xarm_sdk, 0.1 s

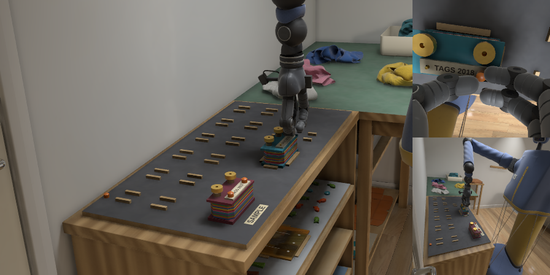R 553 -135 73, -1 0 -100, 28 -96 0, 3, tips 0 -14 159, 15 13 160, -15 9 159. Base. Camera -189 1099 617, 60 -72 -36, -78 -62 -6
arm.set_servo_cartesian([553.2, -135.2, 73.4, -180.0, 0.4, 16.0])
arm.set_gripper_position(15)
arm.move_thumb(0.0, -14.4, 159.3)
arm.move_index(15.2, 12.6, 160.0)
arm.move_middle(-15.2, 9.2, 159.2)
base.move(0.0, 0.0, 0.0)

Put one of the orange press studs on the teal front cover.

arm.set_servo_cartesian([553.3, -135.9, 74.2, -180.0, 0.4, 16.1])
arm.set_gripper_position(0)
arm.move_thumb(0.0, -12.0, 158.3)
arm.move_index(15.2, 9.6, 158.5)
